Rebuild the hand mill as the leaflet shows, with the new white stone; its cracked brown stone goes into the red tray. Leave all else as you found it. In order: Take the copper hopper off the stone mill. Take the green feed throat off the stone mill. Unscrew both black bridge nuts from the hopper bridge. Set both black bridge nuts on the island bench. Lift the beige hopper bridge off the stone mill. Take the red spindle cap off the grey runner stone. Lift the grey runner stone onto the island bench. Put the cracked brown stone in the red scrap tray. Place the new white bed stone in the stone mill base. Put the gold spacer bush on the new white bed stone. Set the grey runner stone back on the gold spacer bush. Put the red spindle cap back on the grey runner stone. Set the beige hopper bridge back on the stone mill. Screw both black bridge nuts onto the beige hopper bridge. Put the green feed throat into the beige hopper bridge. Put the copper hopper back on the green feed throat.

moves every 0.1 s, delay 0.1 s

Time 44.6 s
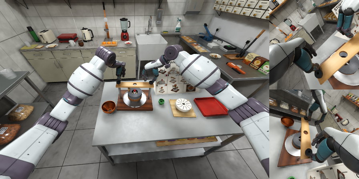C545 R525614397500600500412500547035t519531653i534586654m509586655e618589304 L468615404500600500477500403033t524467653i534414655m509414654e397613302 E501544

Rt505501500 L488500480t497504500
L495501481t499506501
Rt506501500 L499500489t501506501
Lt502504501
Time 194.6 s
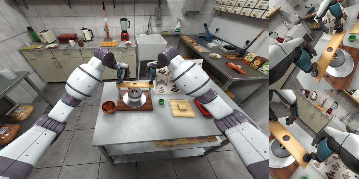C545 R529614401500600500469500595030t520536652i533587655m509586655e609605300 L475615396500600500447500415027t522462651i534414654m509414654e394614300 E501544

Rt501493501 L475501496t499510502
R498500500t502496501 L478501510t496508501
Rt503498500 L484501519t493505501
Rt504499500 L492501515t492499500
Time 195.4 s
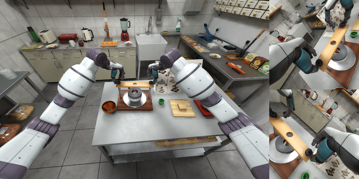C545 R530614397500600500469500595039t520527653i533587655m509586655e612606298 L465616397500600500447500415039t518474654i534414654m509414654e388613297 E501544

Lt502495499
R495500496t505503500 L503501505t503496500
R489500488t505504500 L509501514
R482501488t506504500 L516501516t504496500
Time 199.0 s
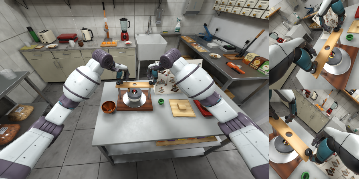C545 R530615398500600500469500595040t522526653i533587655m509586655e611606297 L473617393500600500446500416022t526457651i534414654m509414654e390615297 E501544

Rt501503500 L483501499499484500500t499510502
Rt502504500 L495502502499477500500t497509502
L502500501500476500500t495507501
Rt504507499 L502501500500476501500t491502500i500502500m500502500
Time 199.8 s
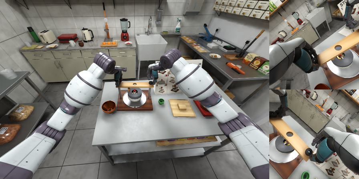C544 R530615398500600500469500595039t521527654i533587655m509586655e612606298 L466616391501600500500500400029t522469653i534419655m509420655e395620295 E501544

Rt504508499 L501501501500490501500t500485497i499504498m500503498
Lt501479495i499506497m500506497
Lt502481495i499506498m500507497
Rt504507499 Lm500507497
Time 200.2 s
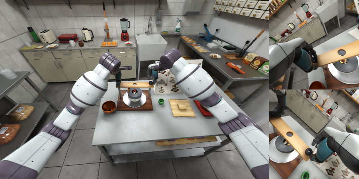C544 R530615397500600500469500595037t521529653i533587655m509586655e612606298 L466617391500600500518500402021t521464653i533424653m509422654e400622296 E501544

R495500497t504507499 L499500502t502482495i499505499m499508497
R489501490
R482501490t506507499
R475500497 Lt503481495
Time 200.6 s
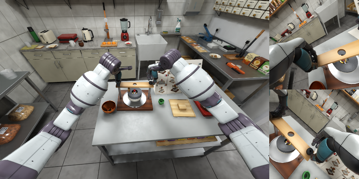C545 R529615395500600500469500595036t519530653i533587655m509586655e612607297 L466617391500600500518500402020t521464653i533424654m508423653e400622296 E501544

R476501509
R483501520t505511498
R495501526t501509498
R507501526t498504499
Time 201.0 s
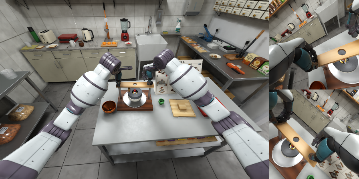C544 R521615398500600500469500595033t527533653i533587655m509586655e606607302 L467617391500600500517500402019t522463653i533424654m508424653e400622297 E501544

R516502516t496496501e506493502 Li499506498m500505498
R522500503t495494502
R523500491t497494501
R516501480t498495501
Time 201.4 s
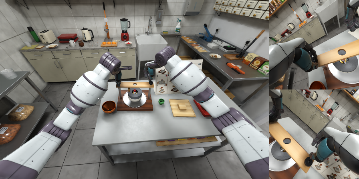C545 R526615404500600500469500595032t523534653i533587655m509586655e607605303 L467617390500600500517500402019t522464653i533424654m508424653e400622296 E501544

R504501475t499493501
R490502475t501493501
R480501484t503494501
R473501496t504497500
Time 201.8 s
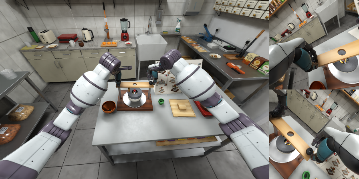C544 R529615395500600501469500595037t518529653i533587655m509586655e613607297 L466617391500600500518500402019t521463653i533424654m508424653e400622297 E501544

R476500510
R484500521t502503500
R495501525t500504500
R508501525t498507499
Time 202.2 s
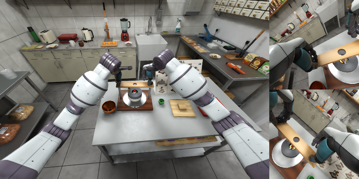C544 R520615398500600500469500595043t524523654i533587655m509586655e606607302 L467617391500600500518500402019t522463653i533424654m508424653e400622297 E501544

R519501518t496506499
R526501505
R525502490t496500500
R517501479t497497500 Lt501481494
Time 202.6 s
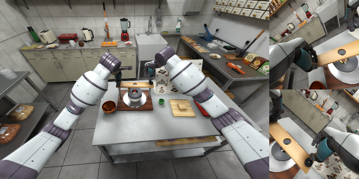C545 R526615404500600500469501595032t522534653i533587655m509586655e607605303 L467617390500600500517500402019t522464653i533424654m508424653e400622296 E501544

R505501473t499495501
R493501471t500495501
R489500477500494500500t503496501
R493501489499484500500
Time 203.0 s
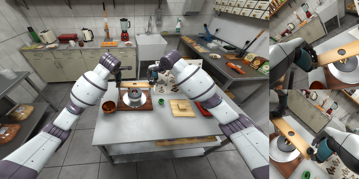C544 R529615394500600500469500595036t519530653i533587655m509586655e613607296 L466617391500600500518500402019t521463653i533424654m508424653e400622297 E501544

R499500499499476500500t502500500e511489500
R501500502499473500500t501501500
R501500502499473501500t501505500i500496500m500496500
R500501501499473501500t500508500i500492500m500493500
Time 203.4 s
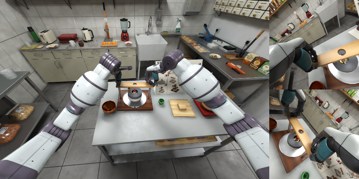C544 R527615391501600500441500581037t521529653i533587655m509586655e616604296 L466617391500600500518500402019t521463653i533424654m508424653e400622297 E501544

R500500501500474501500t500510500i500490500m500490500
R500500501500474501500t500504500i500494500m500495500
R501500501499479501500t500500499i500498499m500499499
Rt500507498i500497499m500497498
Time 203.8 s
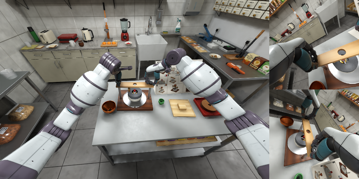C544 R527615391500600501414500552022t522536654i534578655m509579655e617601298 L466617391500600500518500402019t521463653i533424654m508424653e400622297 E501544

Rt501514496i499493498m500493497
R499500500500500500500t501518495i499490497m500491497
hold
R499500501500504500500i498491497m500491496 L499500502500504500500
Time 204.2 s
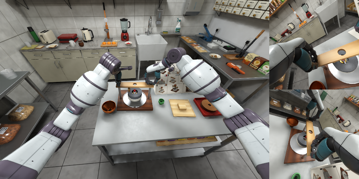C544 R528615391500600500410500544019t522538653i534577654m509578654e616600299 L466617391500600500518500402019t521464653i533424654m508424653e400622297 E501544

R499500500500511500500t502517495 L499500502500512500500
R499500500500516500500t502515496i498493498m500492497 L499500502500517500500
R499500500500518500500t502513497i499494499m500493498 L500500502500518500500
R500500500500515500500t502515496i499493498 L500500502500516499500t499481495m501504499
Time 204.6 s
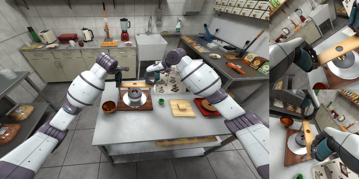C544 R527615391500600500419500559019t521538653i533577654m509578654e617601298 L466617391499600500500500400019t522463653i533424654m508424653e397621296 E501544

R500500501500510500500t502517495i499492498m500491497 L499500501501511499500
R500500501500507500500t503518495 L500500501501508500500
R500500500500506500500t503515496i499493498m500492497 L500501502500507500500
R500500500500506500500t502513496i499494498m499493497 L500501502500507499500
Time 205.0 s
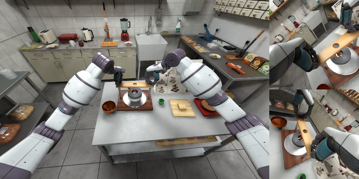C544 R527615391500600500429500570019t521538653i534576655m509578655e617603296 L466616390499600500484500401019t523463653i533423654m509423654e393620294 E501544

R500500501500500500500 L500500500500500500500
R500500501500497500500 Lt497482494
Rt503513496
L500501501500500500500
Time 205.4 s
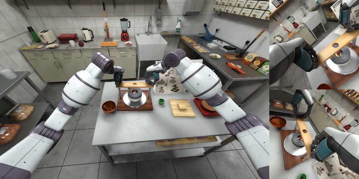C545 R527615391500600500429500571019t521538653i534576655m508578654e617603296 L466616390499600500484500401019t523463653i533423654m509423654e392619294 E501544

R500500500
Rt502515496i498493498
R500500500500506500500
R500500500500514500500t502513497i498494498 L500500501
R500500500500518500500
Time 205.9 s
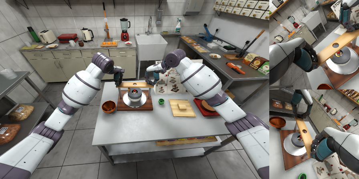C545 R527615391500600500432500573019t522538653i534576655m508578654e617603296 L466617390499600501484500401019t523463653i533423654m509423654e392619294 E501544

R500500500500519499500t502512497i499494498m500494498
R500500500500519499500 Lt496483495
R500500500500519500500
R500500500500519500500
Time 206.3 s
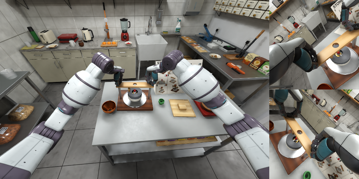C545 R527615391500600500455500589019t522538653i534577655m508578654e616605295 L466617390499600500484500401019t523463653i533423654m509423654e393619294 E501544

R500500500500519499500
R500500501500519499500t503514496i498493498m500493497
R500500500500518499500t503516496i498492498m500492497
R500500500500518499500t503517495i498491497m500491496
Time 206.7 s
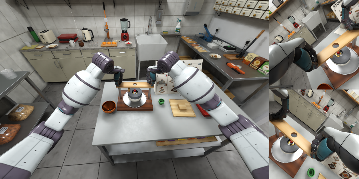C545 R527615391499600500482500598019t521538653i534577654m508578654e612608296 L466617390499600500484500401019t522463653i533423654m509423654e393619294 E501544

R501500501500519499500t504517495
R501500501500519499500
R500500500500499500500 L500500500500500500500
hold
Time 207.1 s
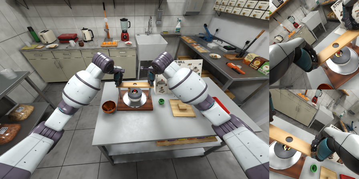C545 R527615391499600500509500600019t520539653i534576654m509579654e606611298 L467617390499600500484500401019t522463653i533423654m509423654e393619294 E501544

R501500500
hold
hold
R500500500500507500500
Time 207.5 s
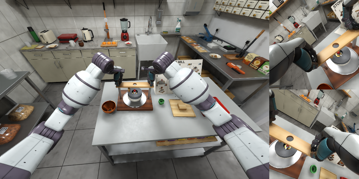C545 R527615391499600500501500600018t521539653i534577654m509578654e608610298 L466617390499600501485500401019t522462653i533423654m509423654e393620294 E501544

R500500500500514500500
R500500500500516500500
R500500501500515499500
R500500500500494500500t507517495 L500500500500500500500
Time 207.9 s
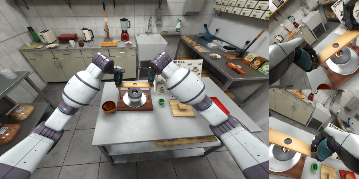C545 R527615391498600500517500599018t519539653i534576654m509579654e604612299 L466617390499600501485500401019t522462653i533423654m509423654e393620294 E501544

hold
hold
R500500500
hold
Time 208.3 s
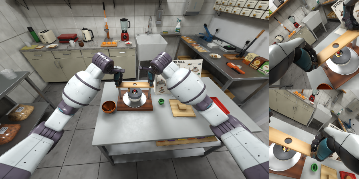C545 R527615391498600500511500599018t521539653i534577654m509578654e605611298 L466617390499600501485501401019t522462653i533423654m509422654e392620294 E501544

Rt503509498i499495499m500495499 Lt498492498i499504499m500503499
R500501500t501500500i500500501m500499500 L500501500t499500500i500501500m500501500
Rt500499500i500501500m500501500 Lt500501500i500499500m500499500
R500501500 L500500500
R500500500t500500499i500501499m500501499 Lt500501500i500499500m500499500
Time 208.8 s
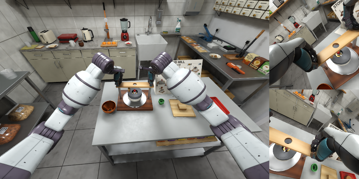C545 R527615391498600500511500599022t521537653i534578655m508580654e605611298 L466617390499600501485501401022t522464653i534422654m509421654e393620294 E501544

R500500500t500499500i500501500m500501500 Li500499500m500499500
Rt500495500i500506500m500505500 Lt499505500i500495500m500494500
Rt501493500i499509500m500507500 Lt499507500i500492500m500492500
R500493500t501495500i499509500m500507500 L500494500t499505500i500494500
R500482500i499503500m500502500 L500484500t500502500m500498500
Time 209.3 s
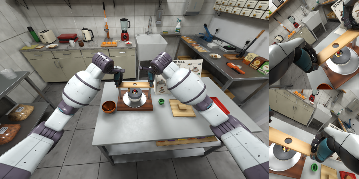C545 R527615391498600500511500599031t521532653i534584654m508585654e605611298 L466617390499600501485500401032t521469653i534416654m509415654e393620294 E501544

R507475499500497500500t500497500i500502500m501501500 L498475494
R518478495500492499500t500494500i500504500m501504500 L495473484500501500500
R530489490500487499500t500491500i500508500m500508500 L490481471500503500500t500503500i500497500m500497500
R539499488500483500500t500489500i500510500m500510500 L487493459500504500500t500507500i500493500m500493500
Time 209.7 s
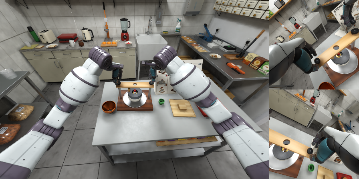C545 R531607390499600500506500600040t521528653i534589654m509589654e609608299 L465608387499600501484501401037t521471653i534414654m509413654e392617296 E501544

R542509487499482500500t500491500i500508500m500509500e545492465 L483505454499504500500t500510500i500490500m500491500
R542515487500482500500i500505500e544492462 L481513455499504500500t500511500i500489500m500490500
R533526490500486500500 L478523465499505500500t500511500i500489500m500489500
R518543494499492500500 L476536478498506500500t500511500i500490500m500489500
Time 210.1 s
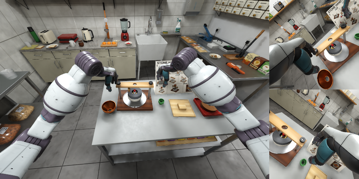C544 R548609385500600501480499598062t521517653i534599654m509600654e626604286 L458608369500600502478502402057t521480653i534403654m509404655e380620283 E501544

R506552499 L477543489498505500500t500511500i500490500m500489500
R501555501 L481548496499504499500t500511500i500489500m500489500
R500554500 L488549499t500511500i500489500m500489500
R501551499 L495546499500501500500t500511500i500489500m500489500
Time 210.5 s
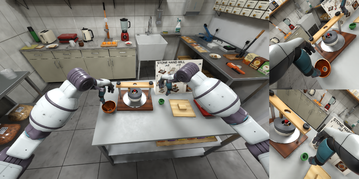C545 R553630383500600500473500596064t521516653i534600654m509601654e630610275 L449625362500600500471500404084t521494653i534390654m509389655e370623265 E501544

R501543499 L499538499t500511500i500490500m500489500
R501530500 L501527499t501510499i499494501m500490500
R500517500 L500516500
Li500496500
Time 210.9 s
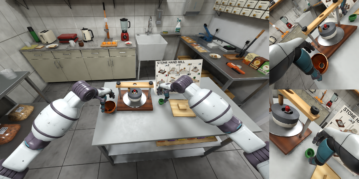C545 R553648383500600500473500596064t521516653i534600654m509601654e628616269 L448641362500600500470500405113t521509653i534376655m509375655e369627256 E501544

hold
Lt500501500
hold
hold
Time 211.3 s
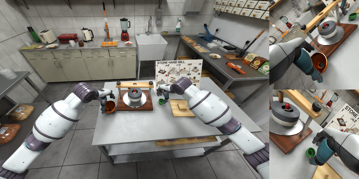C545 R553650383500600500473500596064t521516653i534600654m509601654e628616269 L448643362500600500470500405119t522512652i534373655m509372655e370628255 E501544

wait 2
R501508499t500504500i500497500m500497500
R502517498t500508500i500493500m500493500
R501520498t500511500i500490500m500490500
R500516499t500511500i500489500m500489500
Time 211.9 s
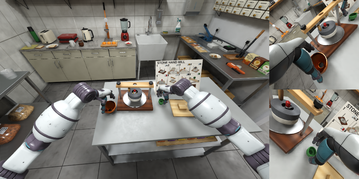C545 R553653383500600500473500596057t521520653i534597654m509597654e628617267 L448643362500600500470500405119t522512652i534373655m509372655e370628255 E501544

R500509500t500509500i500489500m500490500
R500503500t500500501i500501500m500498500
Rt501507499i499497499m500497499
Rt502519496i499492498m499493497
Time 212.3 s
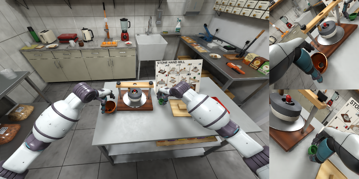C545 R553657383500600500473500596041t521526653i534588655m509588655e628618266 L448643362500600500470500405119t522512652i534373655m509372655e370628255 E501544

Rt503527492i499487497m499489496
hold
R500498500t502527493i498484497m500485496
R500488500
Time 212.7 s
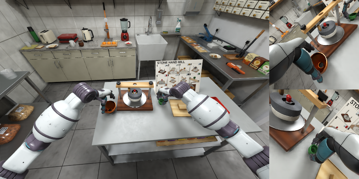C545 R553658383500600500473500596038t522530652i534588654m509588654e628618266 L448643362500600500470500405119t522512652i534373655m509372655e370628255 E501544

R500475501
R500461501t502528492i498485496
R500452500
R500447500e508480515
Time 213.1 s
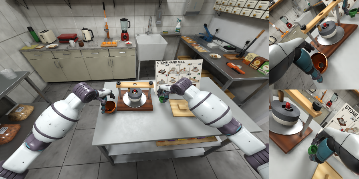C545 R553648383500600500473500596038t522529653i534587655m509587654e629616268 L448643362500600500470500405119t522512652i534373655m509372655e370627255 E501544

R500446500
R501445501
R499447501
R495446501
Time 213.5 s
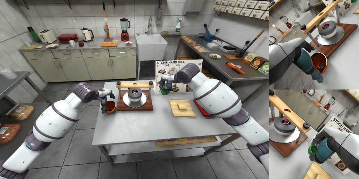C545 R553625383500600500473500596038t522528653i534586655m509587654e631608276 L448643362500600500470500405119t522512652i534373655m509372655e370628255 E501544

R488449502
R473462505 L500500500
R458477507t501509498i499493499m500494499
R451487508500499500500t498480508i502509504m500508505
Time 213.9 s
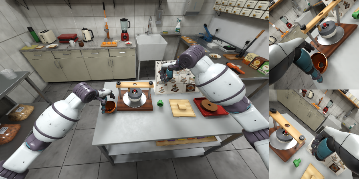C544 R547604384500600500473500596000t524555645i532573651m509573650e627602287 L448643362500600500470500405119t522512652i534373655m509372655e369628256 E501544

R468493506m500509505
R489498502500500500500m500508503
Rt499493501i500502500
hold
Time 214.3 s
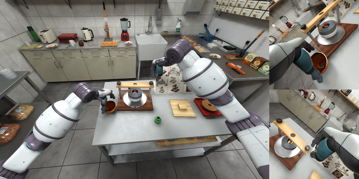C545 R534600386500600500473500596023t522537653i534581655m509581655e618602296 L448644362500600500470500405119t522512652i534373655m509372655e370628255 E501544

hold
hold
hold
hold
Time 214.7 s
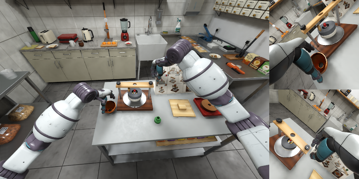C545 R534600386500600500473500596026t521535653i534581654m509581655e618602296 L448643362500600500470500405119t522512652i534373655m509372655e370628255 E501544

Rt500497501i500504502m500499499
Rt500486503i498518504m499486489
Rt500472502i497534502m498477469
Rt500461499i493536498m500476454
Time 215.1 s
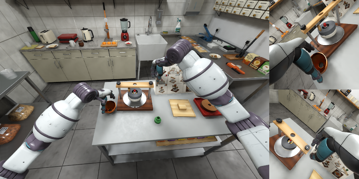C545 R534600386500600500473500596032t521530654i533588657m508576651e618602296 L448643362500600500470500405119t522512652i534373655m509372655e370628255 E501544

Rt501469497i490528495m500491457
Rt500479496i492515496m501497476
Rm501498490
Rm501499494
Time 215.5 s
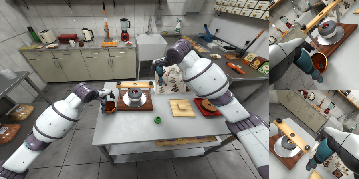C545 R534600386500600500473500596081t522491653i523628654m508555599e618602296 L448643362500600500470500405119t522512652i534373655m509372655e370628255 E501544

Ri499502499
Rt501500500i499499500
R499503493501499498500t500504501i499496501
R498507482502499495500t500507501i500494500
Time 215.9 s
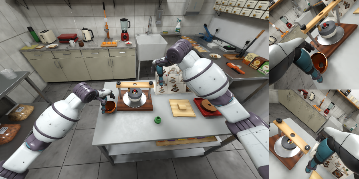C545 R534600386500600500473500596083t521486652i522626654m509554593e618602296 L448643362500600500470500405119t522512652i534373655m509372655e370628255 E501544

R497512469504498491500t500509501i500493500
R496515460505496488500t500510500i500491499
R495519454505496486500t500510500i500491500
R494520453505496485500t500510500i500490500
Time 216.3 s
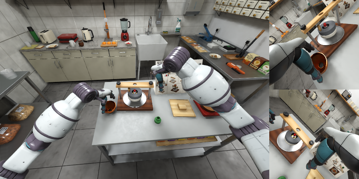C545 R533605374512599506469498595067t522497653i521615655m509554593e621604291 L448643362500600500470500405119t522512652i534373655m509372655e370628255 E501544

R494523455506496484500t500511500i500490500
R494527458506496484500t500511500i500496500
R494531463505496484500t500504500i500496500
R495534467505496484500t500504500i500496500
